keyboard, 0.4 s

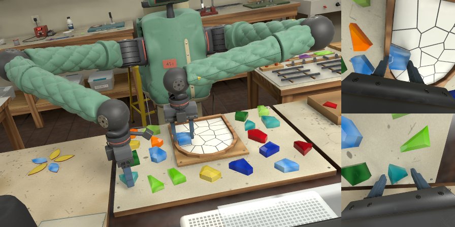R -202 544 733, 0 100 0, 29 0 -96, 67. L -24 534 914, 0 100 0, 100 0 5, 49. Camera 1371, -6 43 90, 99 13 0

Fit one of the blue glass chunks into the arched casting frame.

R> f3 x36 L> f3 z13
